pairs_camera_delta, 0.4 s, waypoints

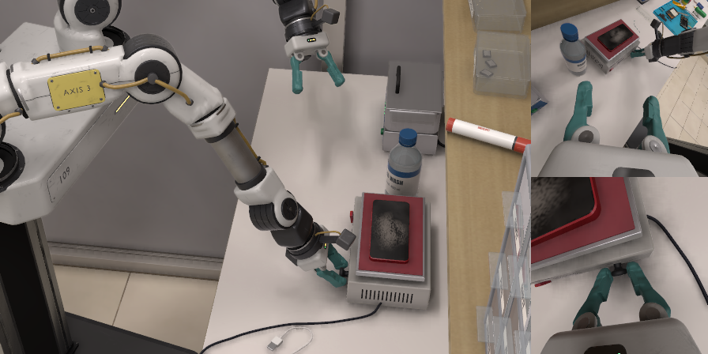R 128 166 1557, 59 58 56, -13 76 -64, 21. L 98 -175 1649, 27 95 -16, -91 20 -37, 72. Camera 1198, -1 -74 -67

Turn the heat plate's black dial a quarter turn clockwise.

R: position x=+0 y=+1 z=-1 rotation rx=+17.3 ry=+1.4 rz=-1.7 grip=-21 | L: position x=+0 y=+0 z=+0 rotation rx=+0.0 ry=+0.1 rz=+0.2
